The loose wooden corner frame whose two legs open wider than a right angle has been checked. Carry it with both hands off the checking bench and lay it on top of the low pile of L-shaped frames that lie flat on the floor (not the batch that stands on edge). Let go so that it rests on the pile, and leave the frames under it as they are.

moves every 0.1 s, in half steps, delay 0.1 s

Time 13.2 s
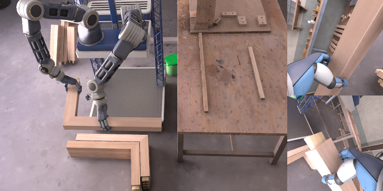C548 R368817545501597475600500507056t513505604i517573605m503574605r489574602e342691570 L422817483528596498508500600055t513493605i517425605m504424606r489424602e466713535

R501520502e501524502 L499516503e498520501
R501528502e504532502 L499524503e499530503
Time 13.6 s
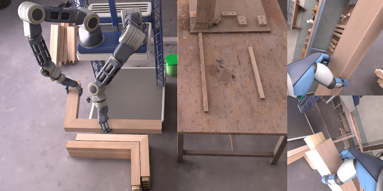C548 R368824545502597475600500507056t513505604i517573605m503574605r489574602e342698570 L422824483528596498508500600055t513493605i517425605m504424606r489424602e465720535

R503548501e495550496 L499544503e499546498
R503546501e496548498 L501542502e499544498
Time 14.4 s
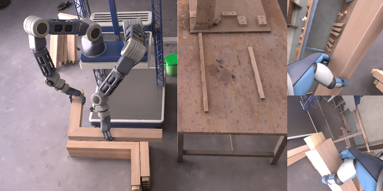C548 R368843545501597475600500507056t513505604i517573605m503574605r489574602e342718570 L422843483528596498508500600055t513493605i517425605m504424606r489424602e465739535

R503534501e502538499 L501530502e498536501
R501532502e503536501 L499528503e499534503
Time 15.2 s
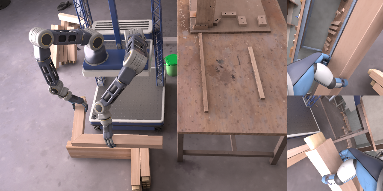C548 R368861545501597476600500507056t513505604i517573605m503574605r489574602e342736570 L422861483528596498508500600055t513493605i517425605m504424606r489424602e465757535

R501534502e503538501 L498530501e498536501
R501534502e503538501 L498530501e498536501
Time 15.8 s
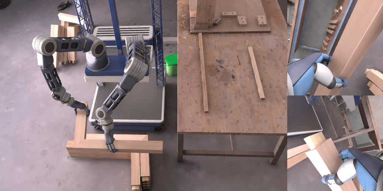C548 R368874545502597475600500507056t513505604i517573605m503574605r489574602e342749570 L422874483528596498508500600055t513493605i518425605m503424606r490424602e465770535

R503524501e506530503 L500520500e500528504
R502514499e506520503 L498512501e500518504
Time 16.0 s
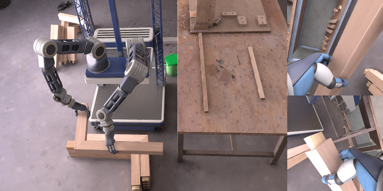C548 R368877545502597475600500507056t513505604i517573605m503574605r489574602e342752570 L422878483528596498508500600055t513493605i518425605m503424606r490424602e465774535

R500506500e503512501
Re499506498
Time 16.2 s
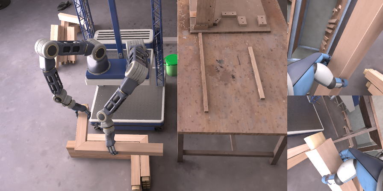C548 R368878545501597475600500507056t513505604i517573605m503574605r489574602e343753570 L422879483528596498508500600055t513493605i518425605m503424606r490424602e466775535

hold
hold
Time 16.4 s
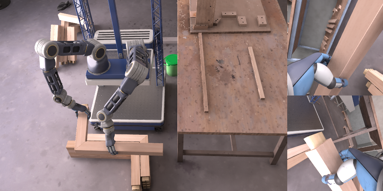C548 R368878545502597475600500507056t513505604i517573605m503574605r489574602e343753570 L422878483528596498508500600055t513493605i518425605m503424606r490424602e466775535

hold
R504512507 L502510508
R508530514 L505526516
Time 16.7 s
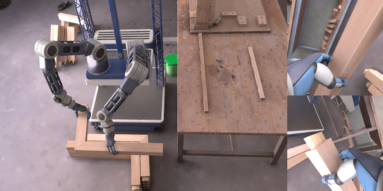C548 R368879545501597475600500507056t513505604i517573605m503574605r489574602e342755570 L422879483527596498508500600055t513493605i518425605m503424605r490424602e466775535

R510546522 L509544523
R513558527 L512556528e502544487
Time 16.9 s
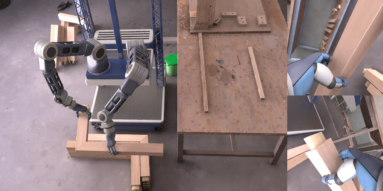C548 R369883547502597475600500507056t513505604i517573605m503574605r489574602e338759569 L423883485528596498508500600055t513493605i518425605m503424605r490424602e465778534

R514574531 L513572534e505558485
R516582535 L514580536500498500500e503570485
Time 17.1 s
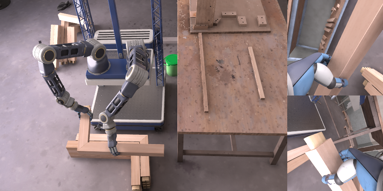C548 R370891550502597475600500507056t513505604i517573605m503574605r489574602e332768569 L425890488528596498508500600055t513493605i518425605m503424606r490424602e466785532

R516586535 L514584536
R515586533e441608523 L516586535
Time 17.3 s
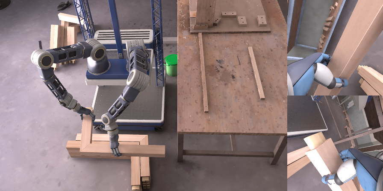C548 R372900554502597475600500507056t513505604i517573605m503574605r489574602e326779570 L426900492528596498507500600055t513493605i518425605m503424605r490424602e466792531

R516588530e449614528 L515586533
R515588529500500500500e456612533 L512586532
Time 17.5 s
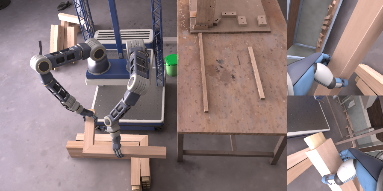C548 R373911557502597475600500507056t512505604i517573605m503574605r489574602e320791573 L428910495528596498507500600055t513493605i518425605m503424606r490424602e466801530

R512588528t503546486i500473495m500485498r501493499e466614536 L510588529
R511590526e476608535 L509588527
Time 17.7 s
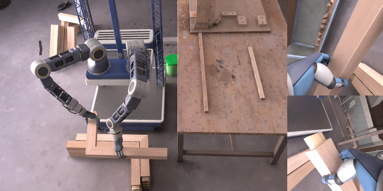C548 R375923561502597476600500507056t513505604i517573605m503574605r489574602e316803577 L429923499528596498507500600055t513493605i518425605m503424605r490424602e466810530

R511590523e492606526 L510588524
R509590520e501596521 L509590523
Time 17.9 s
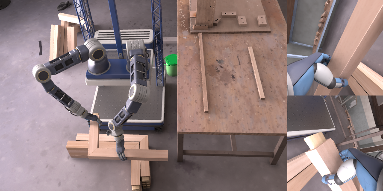C548 R376931563502597476600500507056t513505604i517573605m503574605r490574602e315815579 L430930501528596498507500600055t513493605i518425605m503424605r490424602e465818531

R507590517e512592512 L507590519
R506590515e523586500 L505588516
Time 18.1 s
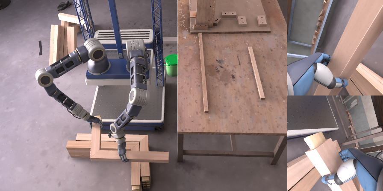C548 R377941565502597476600500507056t513505604i517573605m503573605r490574602e316825581 L431941503528596498507500600055t513493605i518425605m503424606r490424602e464828533

R506582510e528574493 L505580513
R504570507e531562489 L503568510
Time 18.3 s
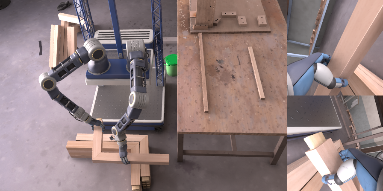C548 R378952567502597476600500507056t513505604i517573605m503573605r490574602e320833579 L432951505528596498507500600055t513493605i518425605m503424606r490424602e462836535

R502556503e527550491 L500554504
R501544502e524538493 L499542503
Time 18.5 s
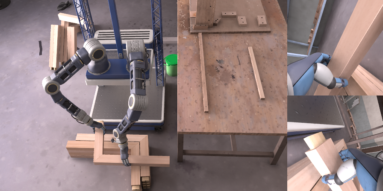C548 R378959567502597476600500507056t513505604i517573605m503573605r490574602e323839578 L432959505528596498507500600055t513493605i518425605m503424606r490424602e461842538

R500532500e519530493 L499530503
R500522500e514522496 L499520503
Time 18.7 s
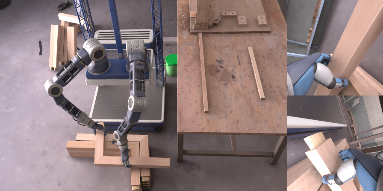C548 R378964567502597476600500507056t513505604i517573605m503573605r490574602e325842577 L432964506528596498507500600055t513493605i518425605m503424606r490424602e459846539

R500514500e509516499 L498512501
R502508499e506512499 L497506499e484508505
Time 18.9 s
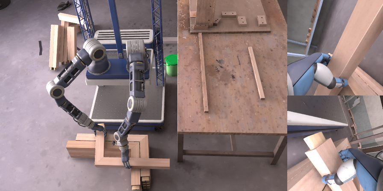C548 R378967567502597476600500507056t513505604i517573605m503573605r490574602e326844577 L432966506528596498507500600055t513493605i518425605m503424606r490424602e459848540

R500504500e504506500 L498500501e486502499
Re502504499 Le495500499
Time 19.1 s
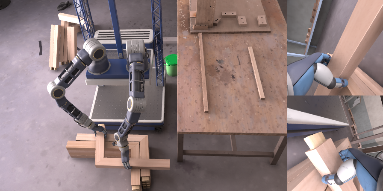C548 R378967567502597476600500507056t513505604i517573605m503573605r490574602e327844577 L432967505528596498507500600056t512493605i518425605m503425605r490424602e457848541

hold
hold
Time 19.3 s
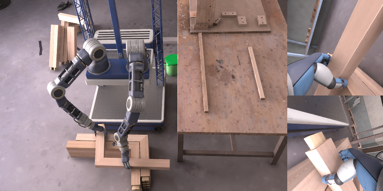C548 R378967567502597476600500507056t513505604i517573605m503573605r490574602e327844577 L432967505528596498507500600056t512493605i518425605m503425605r490424602e457848541

R500502500t501536493i500479498m501489499r500494500 L501502502500500500500t503465492i499522498m501512498r500506500
Rt500513500i500493500m500496500r500498500 Lt501487499i499507500m500504500r500502500
Rt500499500i500501500m500501500r500501500 Lt500501500i500499500m500499500r500499500
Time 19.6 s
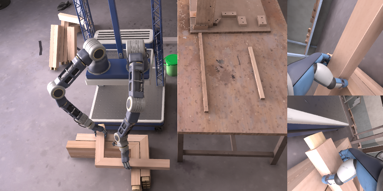C548 R378967567502597475600500507057t513504604i518573605m503574605r490574602e327844577 L432967505528596498508500600056t512494605i517425605m503425605r489424602e457848541

Rt500497500i500503500m500503500r500503500 Lt500503500i501497500m500497500r500496500
Rt500496499i500505500m500505500r500505500 Lt500504499i501495500m500495500r500495500
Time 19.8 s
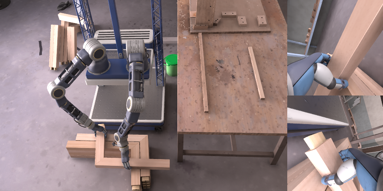C548 R378968567502597475600500507060t513502604i518575605m503575605r490575602e327845577 L432968505528596498507500600060t512496604i518423605m503423605r489423602e457848541

Rt500486499i500514499m500515500r500514500 Lt501516498i500489499m500486500r500490500
R500498500t500490499i500511499m500510499r500509500 L500498500t500512499
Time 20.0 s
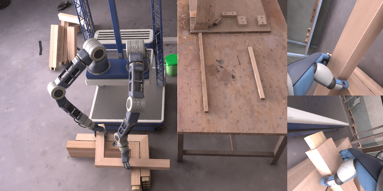C548 R378968567502597476600500507077t513495604i518584605m503584606r489584602e327845577 L432968506528596498507500600076t513504604i518416605m503414606r489416603e457848541

Rt500495500i500504499m501504499r500504500 Lt500507500m500495500r500496500
R500494500t500502501i500497501m501498500 L500494500t500499501i500502501m500504500r500502500
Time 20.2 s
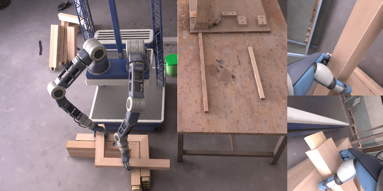C548 R378968567502597476600500507081t512492603i518586605m503586605r489585602e327845577 L432968506528596498507500600081t512508603i518413604m503410606r489413602e457848541

R500478500i500497500 L500478500t500497501i500504501
R500458500 L500458500
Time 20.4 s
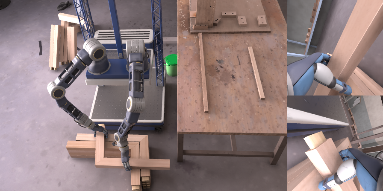C548 R378965567502597476600500507077t512494604i518583605m504584605r489585602e326843577 L432965506528596498507500600078t512506604i518416605m503415606r489416602e458847540

R498434501t500501500e463450517 L500434500
R498416501t500501500i500501500e456438524 L501416502
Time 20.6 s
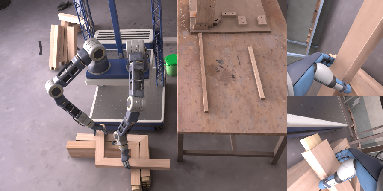C548 R378959567502597476600500507077t512494604i518583605m504584605r489585602e322838579 L432959506528596498507500600077t512505604i518417605m503415606r489416602e459841537

R500408500e456432528 L503408501
R503410501e462432527 L500410500
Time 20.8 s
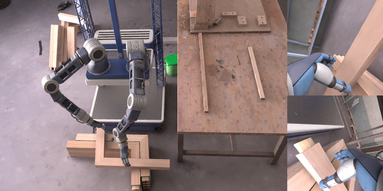C548 R378950567502597476600500507077t513495604i518584605m504584605r489585602e317831583 L432949506528596498507500600076t512505604i518417605m503416606r489416602e462832534

R501420502e473440521 L500418500
R501432502e480448517 L500432500
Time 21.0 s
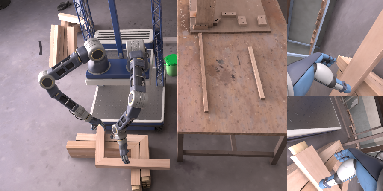C548 R378941567502597476600500507076t512495604i518584605m504584605r489585602e313824585 L432940506528596498507500600076t512505604i518417605m503416606r489416602e463824532

R500450500e487462513 L500450500
R500466500e492474507 L501466502
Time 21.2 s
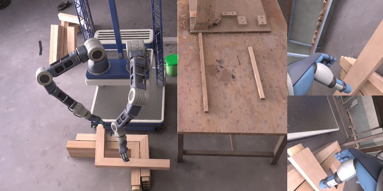C548 R378935567502597475600500507076t512495604i518584605m504584605r489585602e311819587 L432935506528596498507500600076t512505604i518417605m503416606r489416602e464819531

R501484502e498490501 L501482502
Re499494498
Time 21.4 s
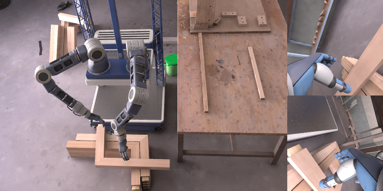C548 R378933567502597476600500507076t512495604i518584605m504584605r489585602e311818588 L432933506528596498507500600076t512505604i518417605m503416606r489416602e465817531

R503498501
hold
hold
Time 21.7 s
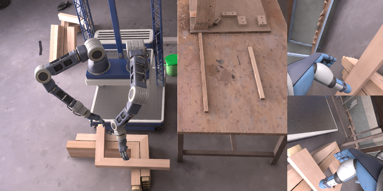C548 R378933567502597476600500507076t512495604i518584605m504584605r489585602e311818588 L432933506528596498507500600076t512505604i518417605m503416606r489416602e465817531

hold
L502500499
R502500499 L501500497
hold
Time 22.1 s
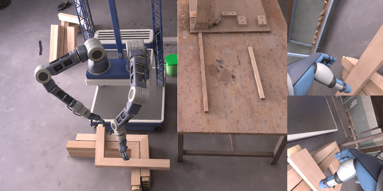C548 R378933567502597476600500507076t512495604i518584605m504584605r489585602e311818588 L433933505528596498507500600076t512505604i518417605m503416606r489416602e465817531

L500498500
hold
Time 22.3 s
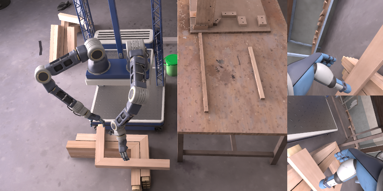C548 R378933567502597476600500507076t512495604i518584605m504584605r489585602e311818588 L432933505528596498507500600076t512505604i518417605m503416606r489416602e465817531

hold
hold
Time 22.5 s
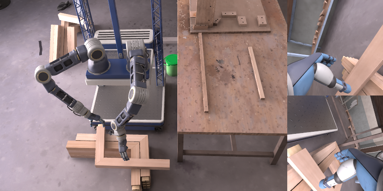C548 R378933567502597476600500507076t512495604i518584605m504584605r489585602e311818588 L433933505528596498507500600076t512505604i518417605m503416606r489416602e465817531

hold
hold
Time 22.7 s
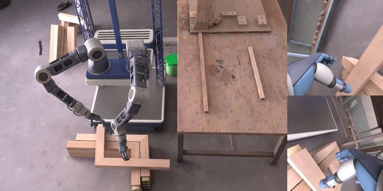C548 R378933567502597476600500507076t512495604i518584605m504584605r489585602e311818588 L433933505528596498507500600076t512505604i518417605m503416606r489416602e465817531

hold
hold
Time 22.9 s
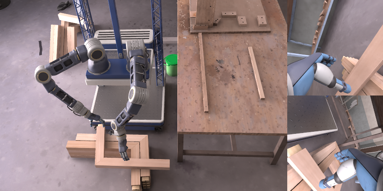C548 R378933567502597476600500507076t512495604i518584605m504584605r489585602e311818588 L433933505528596498507500600076t512505604i518417605m503416606r489416602e465817531

done
